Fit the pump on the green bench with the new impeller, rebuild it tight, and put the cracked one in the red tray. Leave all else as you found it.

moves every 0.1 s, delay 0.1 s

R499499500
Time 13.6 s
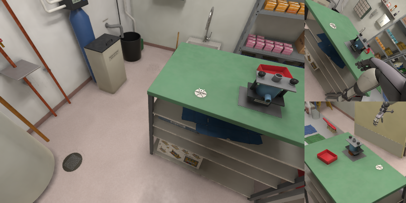C549 R616598282500600500529500596081t513490603i518589604m503590605r489590602e549515255 E517549

R499497500
R499489500e500491500
R499480500e499482500
R498472500e499475500
R498471500e499473500
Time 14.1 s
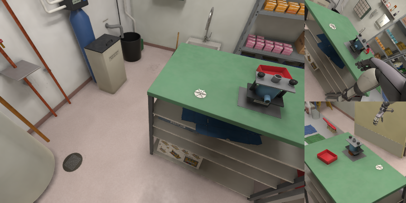C549 R616597282500600500529500596081t513490603i518589604m503590605r489590602e549514255 E517549

R499474500e501473500
R499481500e503478500
hold
hold
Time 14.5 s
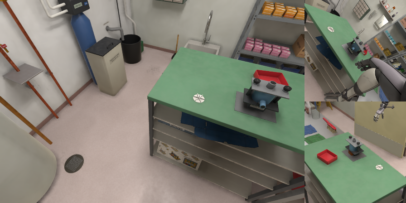C549 R616598282500600500529500596081t513490603i518589604m503590605r489590602e550514255 E517549

hold
hold
R499499500
hold
hold
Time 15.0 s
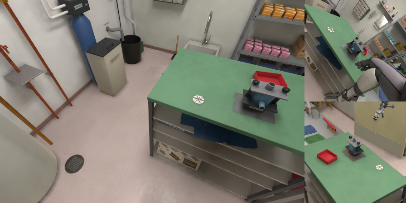C549 R616598282500600500529500596081t513490603i518589604m503590605r489590602e550515255 E517549

R499499502500501500500
R498500505501502501500
R496501511502505502500e500499499
R495502518504507504500e502498497
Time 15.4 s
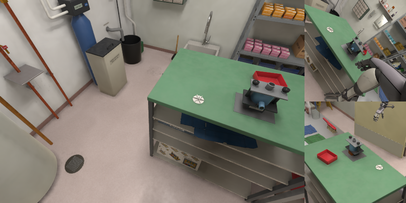C549 R615599284499600501531500595081t513490603i518589604m503590605r489590602e549515255 E517549

R493502525505511505500e502498495
R491503532507513507500e502498495
R487503539508516509500e502498494
R483503544509518511500e504498493
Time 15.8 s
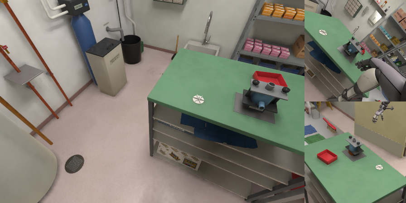C549 R613600294492599508544496589081t513490603i518589604m503590605r489590602e550514253 E517549

R479504547509519513500e507497492
R473507548509519515500e512498491
R467511548509518516500e519499489
R459516544507514517500e529501486
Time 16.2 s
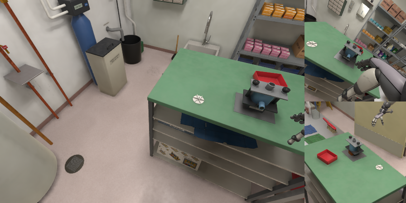C549 R604602310479595522564497577081t513490603i518589604m503590605r489590602e554514251 E517549

R452519539504507517500e540505484
R448520532502500516500e549511481
R448517526502495513500e555518480
R450511521503492511500e557524478
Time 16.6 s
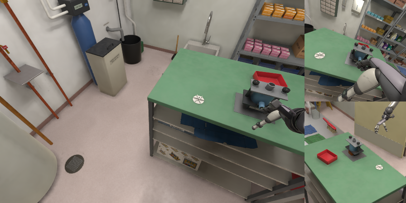C549 R588609323462589526567506574081t513490603i518589604m503590605r489590602e568517245 E517549

R452505517503492511500e558530478
R455501512503493511500e557537478
R460499507501496513500e555544478
R465499499498498514500e551550477
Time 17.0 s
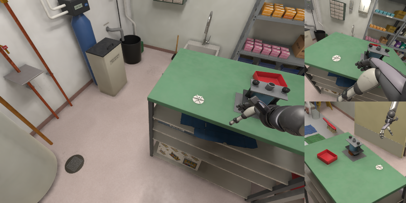C549 R572611328449582525560513579081t513490603i518589604m503590605r489590602e588528238 E517549

R470499491495499516500e547556475
R474499483492497516500e542560473
R480497476491495514500e535562472
R489496473491492507500e527559473
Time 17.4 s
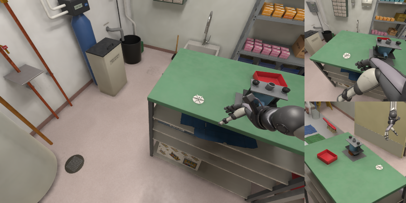C549 R562610323435574517554529579081t513490603i518589604m503590605r489590602e602547229 E517549

R503496474492491496500e518550478
R517496479493492485500e511537485
R529496485493496476500e506526493
R538494490493501472500e504518497
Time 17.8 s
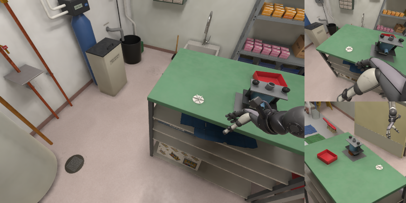C549 R568609315446584504551529581081t513490603i518589604m503590605r489590602e607562223 E517549

R545490492493507471500e502512500
R548486492493512473500e502510500
R548482489494515476500e501509500
R546480487494517479500e501508500
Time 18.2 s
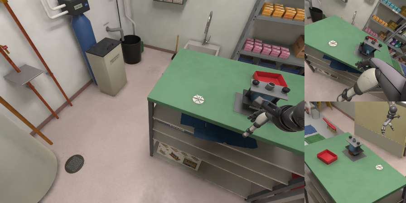C549 R583606312471596502566518573081t513490603i518589604m503590605r489590602e608566223 E517549

R542480485495518482500e501507498
R538480484496517484500e501507498
R532482484497516487500e501506497
R526483486498514489500e501505497
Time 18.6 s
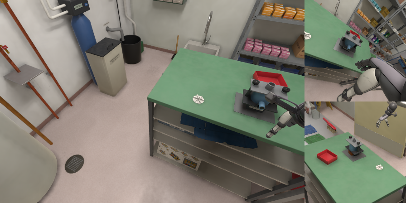C549 R598599306491600501582507557081t513490603i518589604m503590605r489590602e608568222 E517549

R520486488498512491500e500502500
R514490490499509493500e500502499
R509493493499506496500
hold
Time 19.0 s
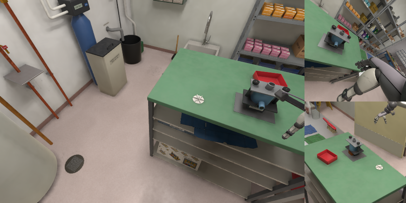C549 R604595303500600500589500546081t513490603i518589604m503590605r489590602e608569222 E517549

hold
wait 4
R498499501
R497499501
hold
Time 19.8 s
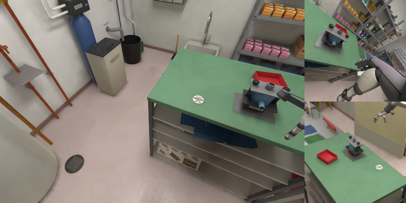C549 R605595302500600500589500546081t513490603i518589604m503590605r489590602e608569222 E517549

R498499500
hold
hold
B501499501
B505493504
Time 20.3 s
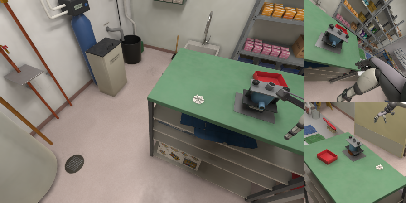C549 R604595303500600500589500546081t513490603i518589604m503590605r489590602e608569222 E517549

B511484509
B517474515
B524466521
B530459525
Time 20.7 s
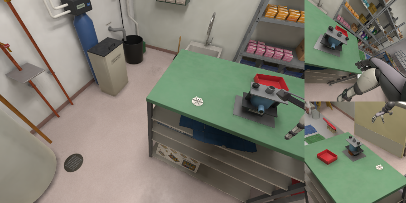C549 R605595303500600500589500546081t513490603i518589604m503590605r489590602e609569222 E517549

B534453529
B537448531
B540445534
B541443534
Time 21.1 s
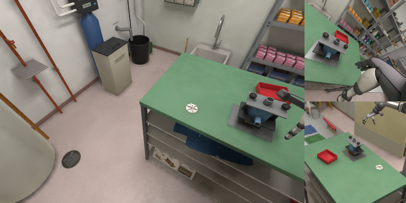C549 R605595303500600500589500546081t513490603i518589604m503590605r489590602e609569222 E517549

B541444535
B539446533
B537449532
B533453528
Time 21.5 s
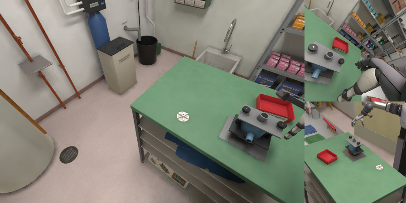C549 R604595303500600500589500546081t513490603i518589604m503590605r489590602e608569222 E517549

B529460525
B523467520
B517476515
B510485509
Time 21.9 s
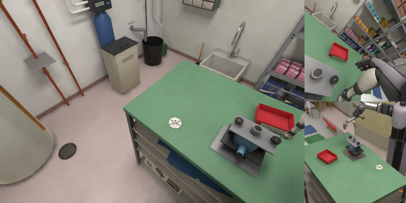C549 R604595302500600500589501546081t513490603i518589604m503590605r489590602e607568222 E517549

hold
hold
hold
hold
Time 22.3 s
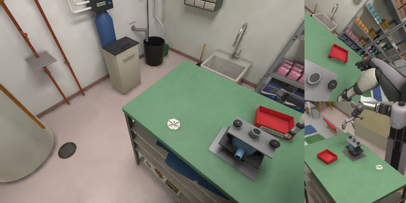C549 R604595303500600500589500546081t513490603i518589604m503590605r489590602e609569222 E517549

hold
hold
hold
hold
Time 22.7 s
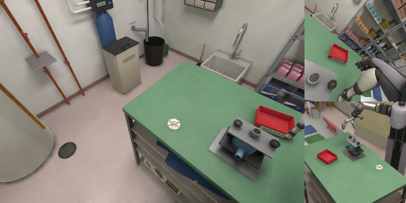C549 R604595303500600500589500546081t513490603i518589604m503590605r489590602e608569222 E517549

E497500
E479500
E448499
E414498
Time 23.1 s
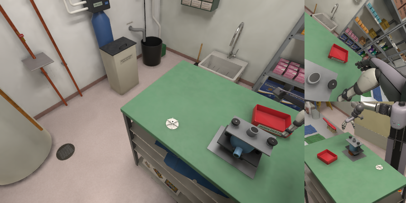C549 R599595310500600500586500552081t513490603i518589604m503590605r489590602e608569229 E513549

E389497
E382497
E394497
E424498
